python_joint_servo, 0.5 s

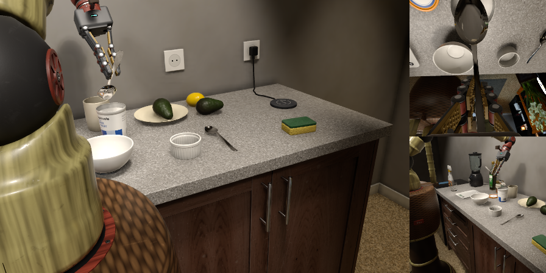R joints -75 45 14 55 -15 99 -17, 259 585 243, 10 -59 -80, 99 9 6, 11. Torso joints 348. Camera 76 -369 445, 40 83 -40, 90 -44 -3
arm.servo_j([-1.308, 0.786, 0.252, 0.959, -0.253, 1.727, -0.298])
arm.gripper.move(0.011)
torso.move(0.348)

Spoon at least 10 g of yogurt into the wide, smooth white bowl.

arm.servo_j([-1.315, 0.928, 0.221, 0.856, -0.280, 1.803, -0.297])
arm.gripper.move(0.000)
